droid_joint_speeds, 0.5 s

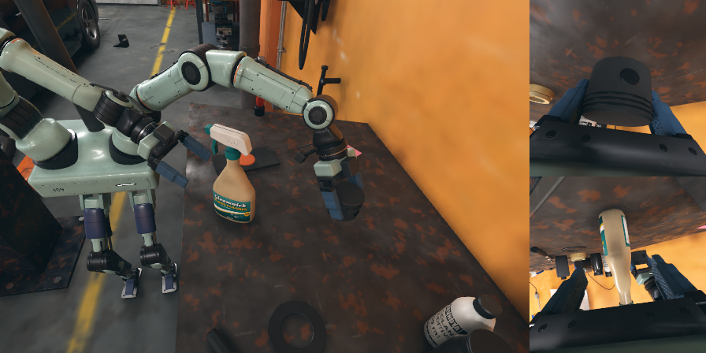R joints -60 37 6 108 -132 21 120, 241 351 119, 45 76 -47, -86 51 0, 94. L joints 46 26 -7 55 14 46 -28, 371 700 86, 48 31 -82, -55 84 0, 81. Torso joints 285. Camera 744 411 559, -71 16 -69, 17 98 6

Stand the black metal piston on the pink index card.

[0.00, 0.00, 0.00, 0.00, 0.00, 0.00, 0.00, 0.00, 0.06, -0.05, 0.00, 0.09, 0.04, -0.04, -0.03, 0.24, 0.000]
